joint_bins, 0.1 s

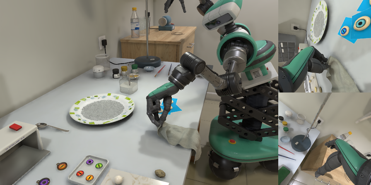R joints 159 11 -68 76 -93 112 -115, 521 28 323, 0 0 -100, 100 0 0, 96, tips 15 -12 123, 21 106 124, 4 106 125, -13 107 122, -28 104 102. L joints 38 70 58 59 43 -85 -70, 381 850 32, -9 51 -86, -99 0 10, 0, tips 15 -39 125, 24 -49 125, 3 -44 124, -10 -43 56, -22 -42 51. Torso joints 15. Camera 210 1420 414, 35 -84 -42, -93 -37 -3

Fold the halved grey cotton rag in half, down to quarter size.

128 128 128 128 128 128 128 255 128 128 128 128 128 128 128 128 128 128 128 128 128 128 128 131 133 116 123 133 131 131 0 128 128 128 128 128 128 128 128 128 128 128 128 128 128 128 128
